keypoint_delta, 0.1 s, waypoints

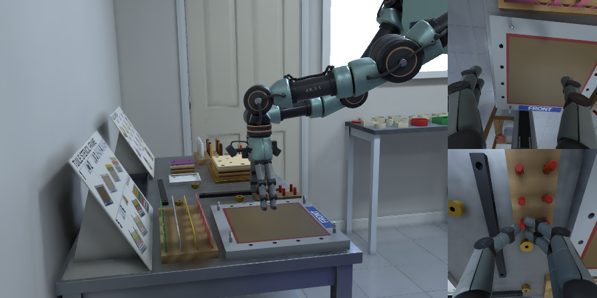R 94 408 1371, 0 100 0, 16 0 -99, 3, tips 0 -10 146, 12 11 147, -12 8 147. L 80 322 1018, 0 100 0, -17 0 99, 126, tips 0 75 145, 12 -74 147, -12 -74 147. Base. Camera 450, -1 20 98, 100 3 0

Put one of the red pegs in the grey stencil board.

R499500499501500497500500506t500504498i500496498m500498499 L500500500500500500500500500
